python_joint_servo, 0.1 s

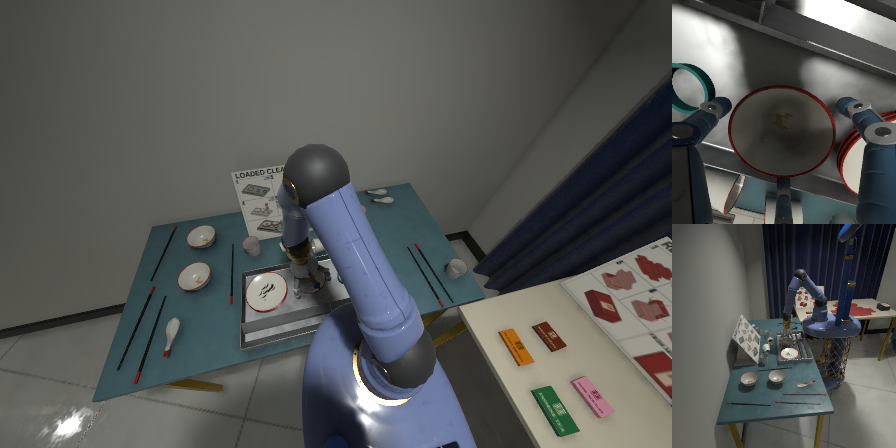R joints -26 38 1 125 -9 20 -43, 382 148 837, -2 -6 -100, 20 98 -7, 125, tips 0 -71 147, 61 35 147, -61 34 147. Torso joints 581. Base. Camera 14 134 1600, 61 -14 -78, -23 -97 0
arm.servo_j([-0.452, 0.655, 0.013, 2.185, -0.163, 0.350, -0.751])
arm.gripper.move(0.125)
arm.move_thumb(0.000, -0.071, 0.147)
arm.move_index(0.061, 0.035, 0.147)
arm.move_middle(-0.061, 0.034, 0.147)
torso.move(0.581)
base.move(0.000, 0.000, 0.000)

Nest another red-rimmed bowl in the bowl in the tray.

arm.servo_j([-0.443, 0.603, 0.025, 2.188, -0.159, 0.400, -0.757])
arm.move_index(0.061, 0.036, 0.147)
arm.move_middle(-0.062, 0.034, 0.147)
